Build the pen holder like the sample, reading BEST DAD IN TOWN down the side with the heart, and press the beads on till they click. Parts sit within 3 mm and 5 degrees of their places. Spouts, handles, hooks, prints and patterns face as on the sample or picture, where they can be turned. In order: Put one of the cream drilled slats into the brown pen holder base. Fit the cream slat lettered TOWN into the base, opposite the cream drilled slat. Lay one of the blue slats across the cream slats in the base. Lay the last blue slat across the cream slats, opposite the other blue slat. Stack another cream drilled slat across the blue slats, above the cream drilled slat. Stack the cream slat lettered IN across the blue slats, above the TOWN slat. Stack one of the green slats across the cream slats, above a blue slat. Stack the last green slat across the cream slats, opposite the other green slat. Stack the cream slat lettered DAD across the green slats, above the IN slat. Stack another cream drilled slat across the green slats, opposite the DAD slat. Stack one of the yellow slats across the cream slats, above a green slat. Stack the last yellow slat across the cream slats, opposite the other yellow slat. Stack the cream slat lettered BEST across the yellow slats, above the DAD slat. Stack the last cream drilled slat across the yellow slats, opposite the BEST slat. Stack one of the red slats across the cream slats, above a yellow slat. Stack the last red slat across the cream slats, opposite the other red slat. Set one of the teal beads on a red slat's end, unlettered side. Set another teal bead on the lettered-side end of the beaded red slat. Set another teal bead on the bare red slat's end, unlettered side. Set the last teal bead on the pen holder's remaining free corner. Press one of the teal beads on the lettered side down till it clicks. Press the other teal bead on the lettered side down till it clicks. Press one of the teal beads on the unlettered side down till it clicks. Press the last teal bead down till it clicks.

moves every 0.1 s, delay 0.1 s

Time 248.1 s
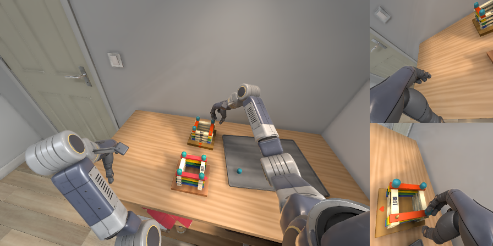C540 R547621395500600501443499582029t515525625i524569625m506569626r490540566l478539559e577605308 L439607323500600500511500401096t515512623i521394624m504394625r487393622l472396602e469620271

R516516454
R515519455
R515520455
R516521456
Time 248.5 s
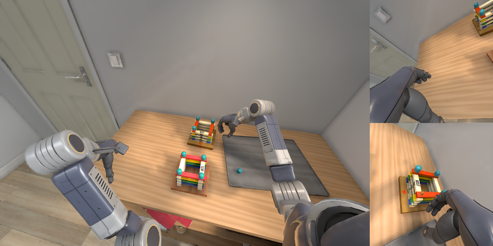C540 R554629376500600501443499582029t515525625i524569625m506569626r490540566l478539559e580618291 L439607323500600500511500401096t515512623i521394624m504394625r487393622l472396602e469620272

R516521456
R516521456
R516520456
R515519457
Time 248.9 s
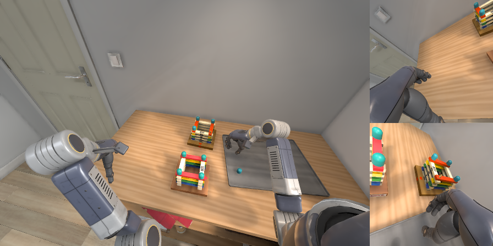C540 R561638357500600501443499582029t515525625i524569625m506569626r490540566l478539559e576630274 L439607323500600500511500401096t515512623i521394624m504394625r487393622l472396602e469620272

R513518460
R510514470e488510475
R507508481e494505485
R503503491
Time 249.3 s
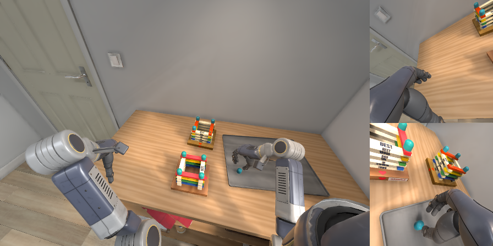C540 R566644345500600501443499582029t515525625i524569625m506569626r490540566l478539559e570635262 L439607323500600500511500401096t515512623i521394624m504394625r487393622l472396602e469620272

R500501497
hold
hold
R500504499
R500509499
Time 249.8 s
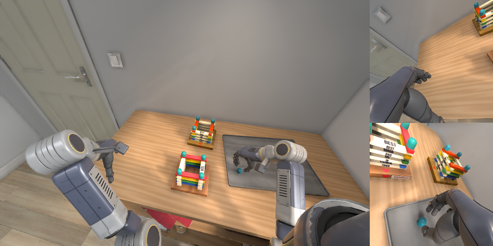C540 R566645344500600500443500582029t515525625i524569625m506569626r490540566l478539559e569635262 L439607323500600500511500401096t515512623i521394624m504394625r487393622l472396602e469620272

R499513499
R499514499
R500512499
R500508499
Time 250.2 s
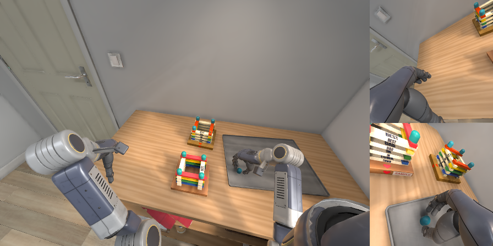C540 R566650344500600500443500582029t515525625i524569625m506569626r490540566l478539559e566636260 L439607323500600500511500401096t515512623i521394624m504394625r487393622l472396602e469620272

R499503499
R499500499
hold
Rt500506500i500495500m500494500
hold
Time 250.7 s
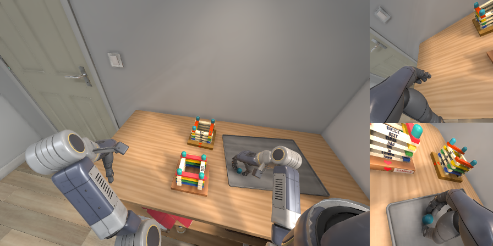C540 R566652344500600500443500582029t515525625i524568625m506568626r490540566l478539559e565637259 L439607323500600500511500401096t515512623i521394624m504394625r487393622l472396602e469620272

Rt500506500i500495500m500494500
Rt500501500i500499500m500499500
Rt500507498i499497499m500496498
Rt501514495i499493498m500493497r500500497l501500497
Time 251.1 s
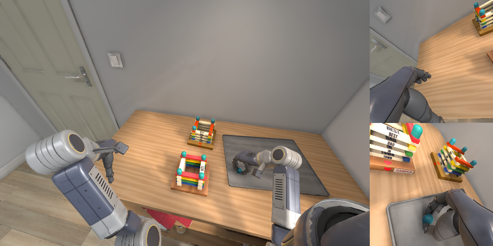C540 R566652344500600500443500582018t515530625i524564625m506563626r490540566l478539559e565637259 L439607323500600500511500401096t515512623i521394624m504394625r487393622l472396602e469620272

Rt501520493i498490497m499490496
Rt501518494r500500497
Rr500500497l501500498
Rl501501498
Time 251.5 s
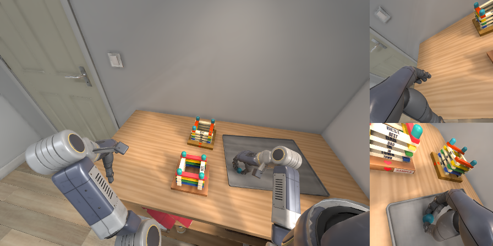C540 R566652344500600500443500582014t515533624i523562625m506561625r490540562l479539556e565637259 L439607323500600500511500401096t515512623i521394624m504394625r487393622l472396602e469620272

Rr500500497l500500498
Rr500500497l500500498
hold
R499495499r500501498l500501498
R499486499
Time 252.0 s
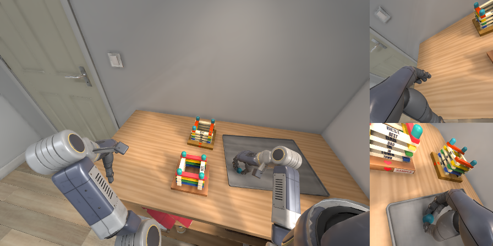C540 R566652344500600500443500582014t515533624i523562625m505561625r490540559l479540553e566636259 L439607323500600500511500401096t515512623i521394624m504394625r487393622l472396602e469620272

R496474504
R491463512r499501499l500501499
R484461522
R476467532
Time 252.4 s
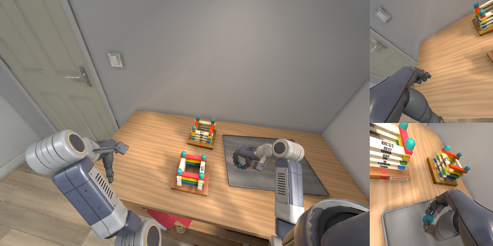C540 R564640348500600500443500582014t515533624i523562625m505561625r490541557l478541552e574632269 L439607323500600500511500401096t515512623i521394624m504394625r487393622l472396602e469620272

R472472537t500518494r500501499l500501499
R470474539
R470475540
R471476539e502472542
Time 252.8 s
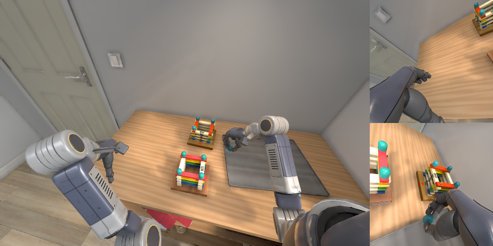C540 R552628365500600500443500582014t515533624i523562625m505561625r490542556l478542551e579622288 L439607323500600500511500401096t515512623i521394624m504394625r487393622l472396602e469620272

R471479540e498471540
R470485540
R473491535
R481495525
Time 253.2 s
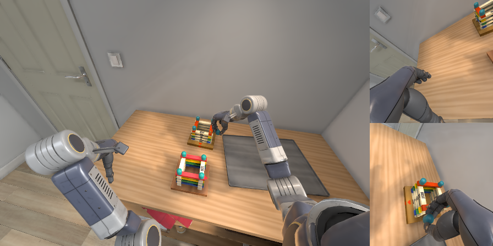C540 R539620382500600499443500582014t515533624i523562625m505561625r490542556l478542551e576610304 L439607323500600500511500401096t515512623i521394624m504394625r487393622l472396602e469620272

R490498514
R497500504
hold
R500500499
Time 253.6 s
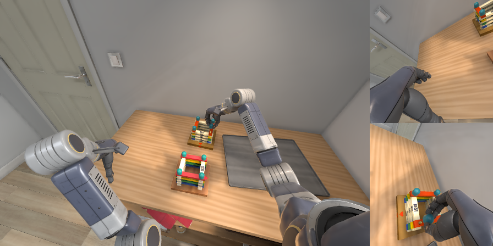C540 R535619388500600500443500582014t515533624i523562625m505561625r490542556l478542551e575608306 L439607323500600500511500401096t515512623i521394624m504394625r487393622l472396602e469620272

hold
hold
R500505498
R500510498
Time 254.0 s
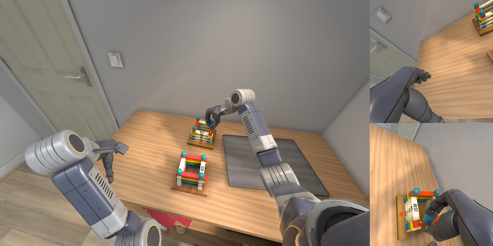C540 R535620388500600500443500582014t515533624i523562625m505561625r490542556l478542551e575609306 L439607323500600500511500401096t515512623i521394624m504394625r487393622l472396602e469620272

R500511498
R500509499
R499507499
R499505499
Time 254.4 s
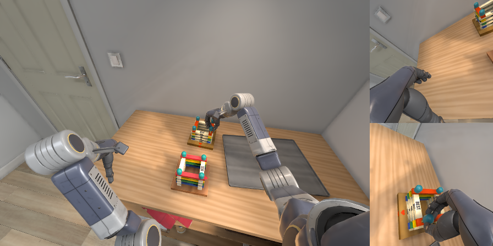C540 R536624388500600500443500582014t515533624i523562625m505561625r490542556l478542551e574611304 L439607323500600500511500401096t515512623i521394624m504394625r487393622l472396602e469620272

R499504499
R500503498
hold
R499500499
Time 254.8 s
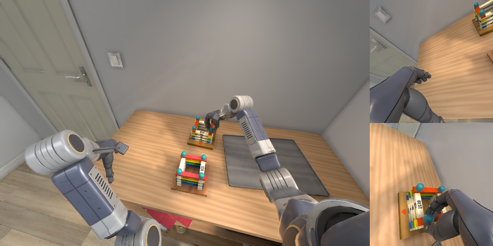C540 R536626388500600500443500582014t515533624i523562625m505561625r490542556l478542551e574612303 L439607323500600500511500401096t515512623i521394624m504394625r487393622l472396602e469620272

hold
hold
R500501499
R500504499
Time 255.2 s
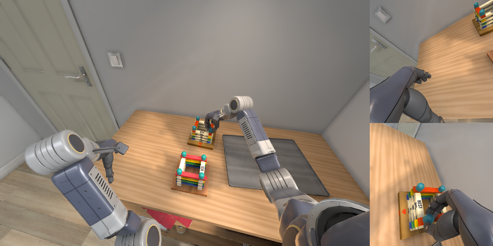C540 R536627388500600500443500582014t515533624i523562625m505561625r490542556l478542551e574612303 L439607323500600500511500401096t515512623i521394624m504394625r487393622l472396602e469620272

R500504499
R500503499t501513496i499493498m500493497r500501500
Rt500504499i500498499m500498499r500501500
R500501499t500499500i500501500m500501500r500499500
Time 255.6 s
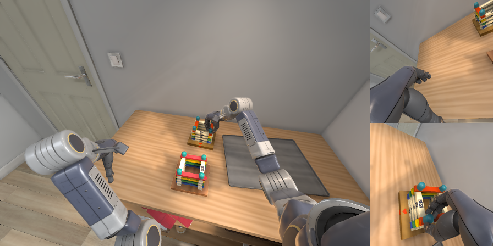C540 R536628388500600500443500582014t515533624i523562625m505561625r490543556l478542551e574612303 L439607323500600500511500401096t515512623i521394624m504394625r487393622l472396602e469620272

Rt500498500i500502500m500502500r500499500
Rt500497500i500503500m500503500
Rt500496500i500504500m500504500
Rt500495500i500505500m500505500r500500503l500498504
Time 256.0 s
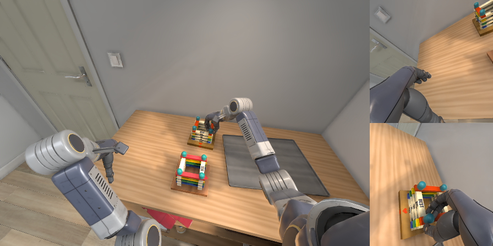C540 R536629388500600500443500582020t514529624i523565625m505564625r490542556l478542551e574613303 L439607323500600500511500401096t515512623i521394624m504394625r487393622l472396602e469620272

Ri500503500r500499504l500499503
Rm501502500r500499507l501498506
Rl500500503
Rr500499504l500500503
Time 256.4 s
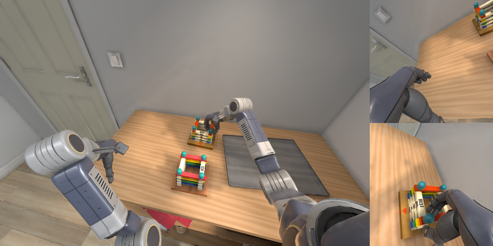C540 R536629388500600500443500582028t514525624i523568625m506568625r490541562l478540556e574613303 L439607323500600500511500401096t515512623i521394624m504394625r487393622l472396602e469620272

Rr500500502l500500502
Rt501500500r500500502
hold
Rl501500501
R499498499
R499492499l500499501
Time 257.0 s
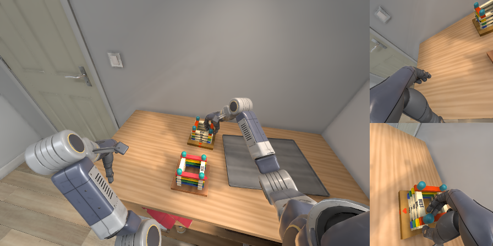C540 R536629388500600500443500582029t515525624i523568625m506568625r490540566l479540559e574612303 L439607323500600500511500401096t515512623i521394624m504394625r487393622l472396602e469620272

R500486499t500503500i500498500m500496500l500499501
R499483499t500504500i500497500
R497484500t500504500m500496500
R497490500t500504500i500497500m500496500
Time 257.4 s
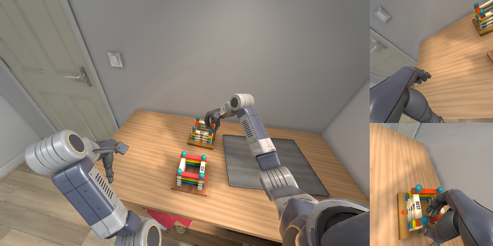C540 R535622389500600500443500582022t515529624i523566625m506564625r490540566l479539560e574610305 L439607323500600500511500401096t515512623i521394624m504394625r487393622l472396602e469620272

Rt500503500i500497500m500496500
R500499499t500503500i500497500m500496500
Rt500503500i500497500m500496500
Rt500503500i500497500m500496500
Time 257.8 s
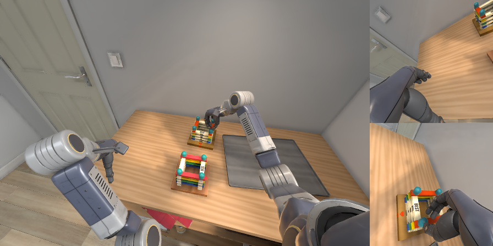C540 R535622389500600500443500582014t515532624i523562625m506559625r490540566l479539560e574609306 L439607323500600500511500401096t515512623i521394624m504394625r487393622l472396602e469620272

Rt500504500i500497500m500496500
Ri500496500m500498500
Rt499503500i500496500
R499502499t499500500i500500501
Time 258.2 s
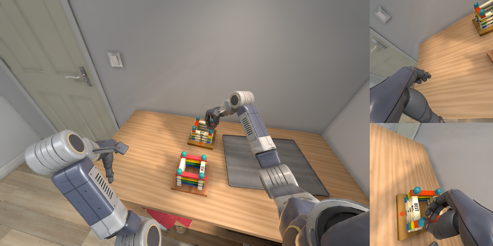C540 R535622389500600500443500582006t515536624i523558625m506556625r490540566l479539560e574609306 L439607323500600500511500401096t515512623i521394624m504394625r487393622l472396602e469620272

R499506499t501509497i499497499m500495498r500500499l500500499
R499509498t500501500i500499500m500499500r500500501l501500500
R500510498t501509497i500495498m499496498r500500499l500500499
R500511498t502515494i499492497m499494497r500500497l501500497
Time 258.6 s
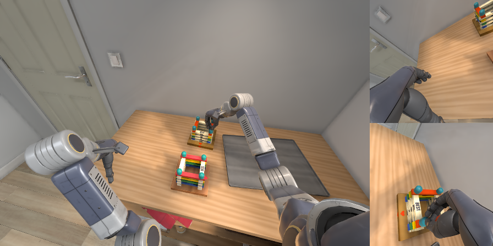C540 R535624389500600501443499582000t515541623i523555625m506553624r490540566l479539559e574611305 L439607323500600500511500401096t515512623i521394624m504394625r487393622l472396602e469620272

R500515499t502516494i498492497m499493497
R499516500t501514495i499494498r500500497
Rt501508498i499496499m500499500r500500497l500500498
Rt500502500i500499500m501502501l500500498
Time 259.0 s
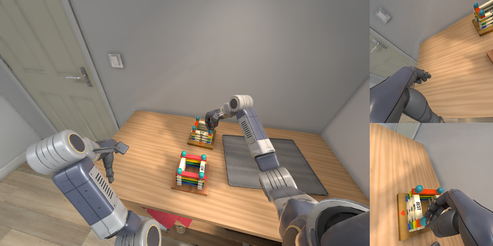C539 R535625390500600502443498582000t515544622i523554624m505550623r490540562l479539556e573611306 L439607324500600500511500401096t515512623i521394624m504394625r487393622l472396602e469620273

Rt500499500i500501500m501503501r500501498l500501498
hold
R499506500l500501500e503499500
R499491499t499493502i501502501m500505502r500499505l500499504
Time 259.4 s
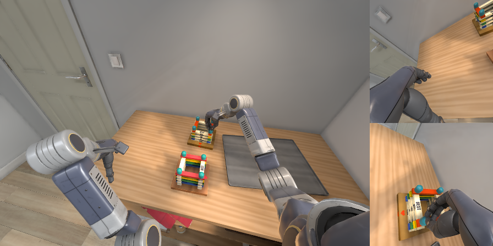C539 R535624389500600501443499582000t516543622i523555624m506551623r491541560l479540554e574610306 L439607324500600500511500401096t515512623i521394624m504394625r487393622l472396602e469620273

R487483502t500498501i500501500m500502501r500499506l500499505
R470482507t501508498i499496499m500496499r499500502l500500502
R459489510t502518493i498491497m499491496r499500497l500501498
R456495511t500499500i500500501m500501500r500500501l500500501
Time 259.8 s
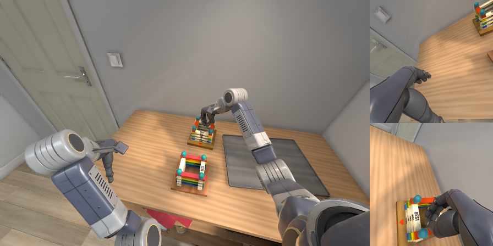C540 R525619392500600500443500582000t516544622i523553624m506551623r490540563l478540557e569605311 L439606323500600500511500401096t515512623i521394624m504394625r487393622l472396602e469620272

R465501510t499493502i501502501m500505502r500500502l500500502
R478506506i501502501r500500502l500500502
R489510502r500500501l501500501
R497512500t500499501r500500501
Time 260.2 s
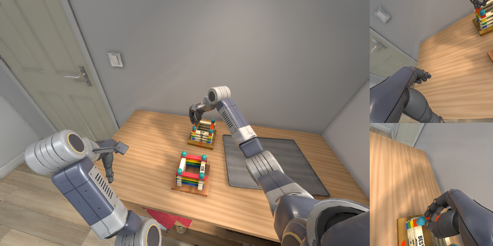C540 R514621395500600500443500582003t515538624i524556626m506556625r490540565l478540559e564604314 L439607323500600500511500401096t515512623i521394624m504394625r487393622l472396602e469620272

R499512499
R500511499
R500510499
R500513498
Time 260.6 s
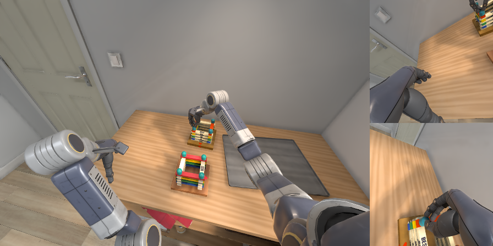C540 R514625396500600501443499582003t515538624i524556626m506556625r490540566l479539559e563606313 L439607323500600500511500401096t515512623i521394624m504394625r487393622l472396602e469620272

R499513498
Rm501499500
R500513499
Rt501500500
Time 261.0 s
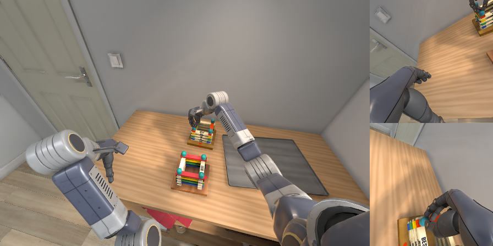C539 R514625397500600502443498582004t515538624i524556626m506556625r490540566l479539559e563606314 L439607324500600500511500401096t515512623i521394624m504394625r487393622l472396602e469620273

Rt501499500i500501499m500501500
R499504498t500497500i499504499m500503500
R500490499t500498501i499502500m500501501
R503482510t501505499i499496500m500497499r500500499
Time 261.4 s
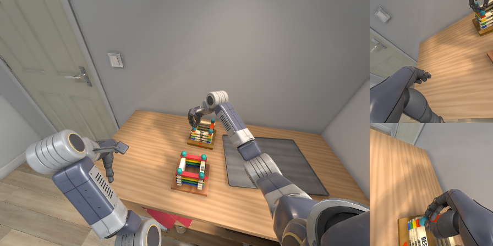C540 R514624396500600500443500582008t515536624i523559625m507558625r490540566l479539559e563604313 L439607323500600500511500401096t515512623i521394624m504394625r487393622l472396602e469620272

R508481526t501509497i500494499m499495498r500500498l500500498
R512488536t501509497i500494499m499495498r500500497
R513495541t499497501i501501500m500501501r500500501l500500501
R510501534i500502501
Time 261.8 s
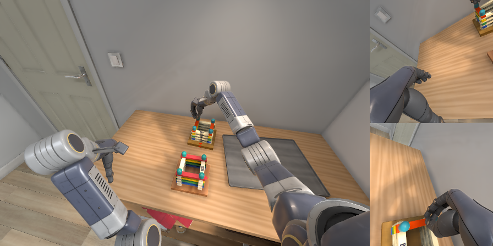C540 R519619411500600499443500582000t516542623i523554625m506553624r490540564l479539558e559592321 L439607323500600500511500401096t515512623i521394624m504394625r487393622l472396602e469620272

R506506521
R503510510t500498501
R501511503
R500511499
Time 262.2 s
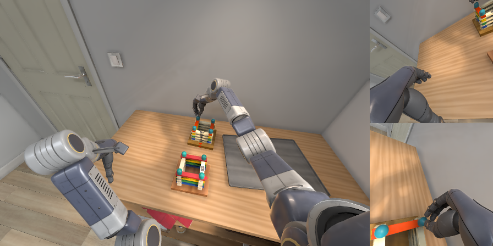C540 R521623417500600500443500582003t515538624i523556626m506555625r490540566l479539560e555587323 L439607323500600500511500401096t515512623i521394624m504394625r487393622l472396602e469620272

R500511498
R500510499
R500513498
R500514498
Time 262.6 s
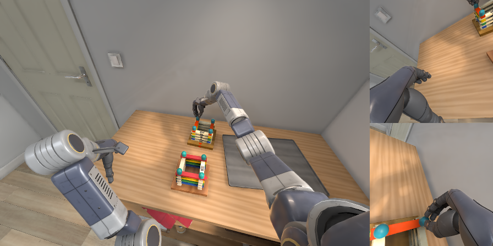C539 R521625418500600501443499582003t515538624i523556626m506556625r490540566l479539560e555588324 L439607323500600500511500401096t515512623i521394624m504394625r487393622l472396602e469620273

Ri501500500
R500514498
hold
hold
R500499498t501497500i500504499m500503500
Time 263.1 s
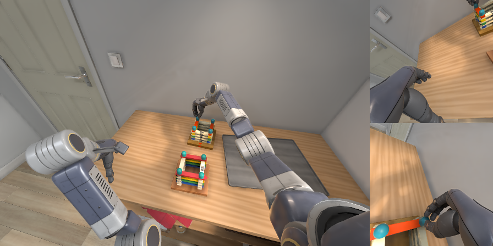C539 R520625418500600502443499582004t514537624i524556626m506556625r490540566l479539560e555588324 L439607324500600500511500401096t515512623i521394624m504394625r487393622l472396602e469620273

R503486498t502500500i499501499m500500501e504490503
R517481494i499500500m500499500
R534483488t500501500i500498501
R543491483
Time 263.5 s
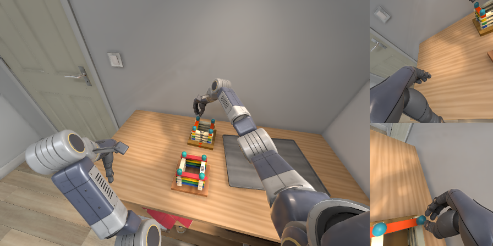C540 R526620415500600500443500582005t516537624i524557625m506557626r490540566l479539560e561588321 L439607323500600500511500401096t515512623i521394624m504394625r487393622l472396602e470620271

R542496484i500499500
R530504489
R516509494
R506511497
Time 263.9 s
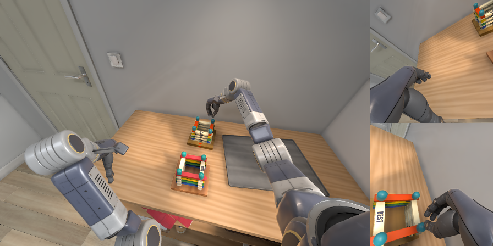C540 R541620411500600500443499582004t515537624i524556625m506556625r490540566l479539560e569593318 L439607323500600500511500401096t515512623i521394624m504394625r487393622l472396602e469620272

R502511498
R500511498
R500510498
R500511498t500501500m500499500
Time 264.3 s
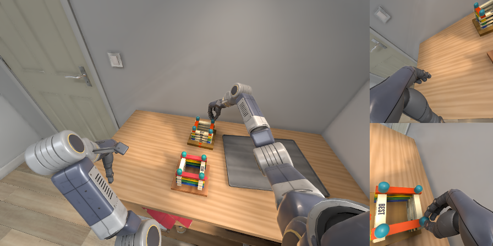C540 R542625410500600501443499582005t515537624i524556625m506557625r490540566l479539560e569595317 L439607323500600500511500401096t515512623i521394624m504394625r487393622l472396602e469620272

R500514498
hold
R500513498
Rm500498500
